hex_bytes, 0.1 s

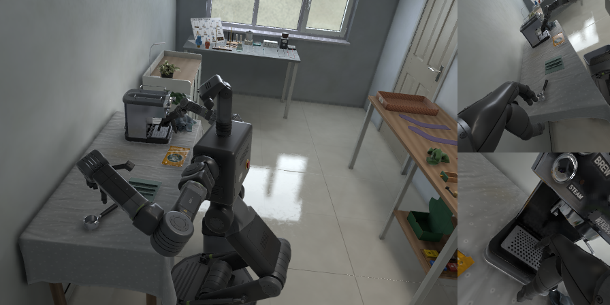R -287 1085 1943, -9 100 0, -100 -9 -1, 68, tips 15 -12 123, 15 98 126, 6 43 74, -10 40 66, -21 39 59. L -349 791 930, 0 100 0, 29 0 -96, 45, tips 15 -17 124, 24 -76 125, 6 -77 126, -10 -40 66, -21 -39 60. Base. Camera 1887, 5 53 85, 100 -10 0

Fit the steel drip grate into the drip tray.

8008008008008008005408008008008008008008008008008008008008008008007FF800816800800800874800800800800800800800800800800800800800800800800800800
